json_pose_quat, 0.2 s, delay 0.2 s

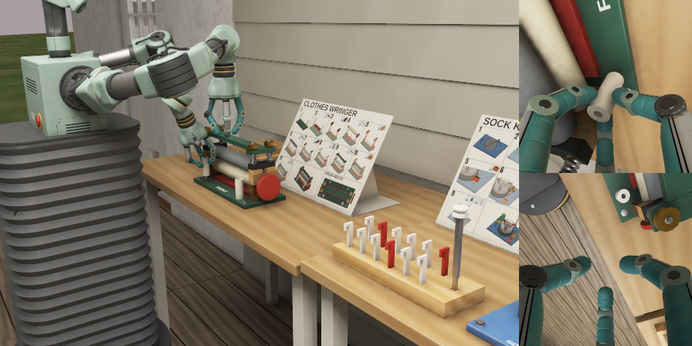R 356 -399 240, -1 0 -100, 58 -81 0, 35, tips 0 -26 146, 22 13 147, -22 12 146. L 412 -128 84, 39 11 -92, -89 -23 -40, 18, tips 0 16 145, 16 -9 146, -14 -9 146. Base. Camera -364 -1762 566, 50 82 -28, 85 -52 -3
{"right": {"position": [0.356, -0.399, 0.240], "rotation": [0.001, -0.952, -0.305, 0.002], "gripper": 0.035, "thumb": [0.000, -0.026, 0.146], "index": [0.022, 0.013, 0.147], "middle": [-0.022, 0.012, 0.146]}, "left": {"position": [0.412, -0.128, 0.084], "rotation": [0.165, -0.775, 0.597, -0.122], "gripper": 0.018, "thumb": [0.000, 0.016, 0.145], "index": [0.016, -0.009, 0.146], "middle": [-0.014, -0.009, 0.146]}, "base": [0.000, 0.000, 0.000]}

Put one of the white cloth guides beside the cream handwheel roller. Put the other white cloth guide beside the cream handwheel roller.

{"right": {"thumb": [0.000, -0.025, 0.146], "middle": [-0.021, 0.013, 0.145]}, "left": {"position": [0.412, -0.127, 0.065], "rotation": [0.178, -0.773, 0.594, -0.135], "gripper": 0.005, "thumb": [0.000, 0.017, 0.145], "index": [0.017, -0.009, 0.146], "middle": [-0.015, -0.009, 0.146]}}
